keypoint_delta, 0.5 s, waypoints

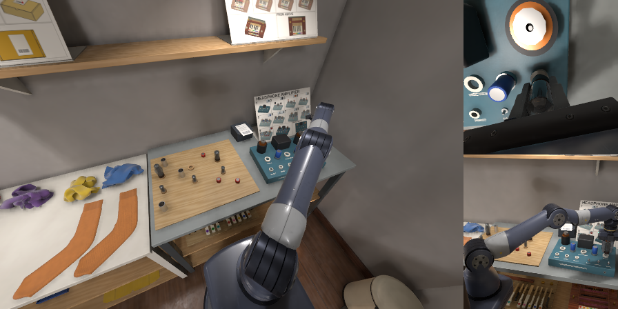R 441 620 676, 0 100 0, 87 0 49, 30. Base. Camera 1567, 0 72 70, 100 0 0

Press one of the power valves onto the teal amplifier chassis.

R498500500509500505491500495 B500500500
